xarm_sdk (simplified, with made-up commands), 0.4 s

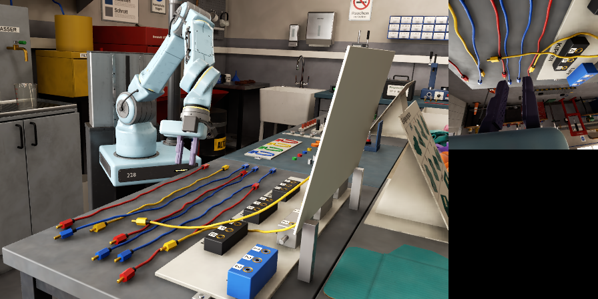R 668 -23 141, 31 -23 -92, 62 78 1, 21. Camera 1506 -349 393, -87 43 -24, 43 90 4
arm.set_servo_cartesian([667.9, -23.0, 141.2, 179.2, 22.7, 141.3])
arm.set_gripper_position(253)

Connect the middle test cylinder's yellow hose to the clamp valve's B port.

arm.set_servo_cartesian([686.3, -72.4, 116.9, 179.6, 22.5, 102.4])
